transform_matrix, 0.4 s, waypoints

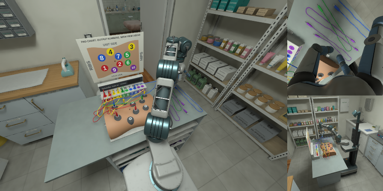R 524 -330 1084, 1 -1 -100, -100 9 -1, 20, tips 0 -19 157, 124 0 138, 0 19 157, -126 0 136. Base. Camera 16 133 1568, 65 -27 -71, -38 -93 0
matrix: -0.093 -0.996 0.008 0.524 -0.996 0.093 -0.009 -0.330 0.009 -0.009 -1.000 1.084; gripper: 0.020; thumb: 0.000 -0.019 0.157; index: 0.124 0.000 0.138; middle: 0.000 0.019 0.157; ring: -0.126 0.000 0.136
base: 0.000 0.000 0.000

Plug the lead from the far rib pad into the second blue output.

matrix: -0.083 -0.997 0.003 0.523 -0.997 0.083 -0.002 -0.331 0.002 -0.003 -1.000 1.083; index: 0.125 0.000 0.138; middle: 0.000 0.020 0.157; ring: -0.124 0.000 0.138
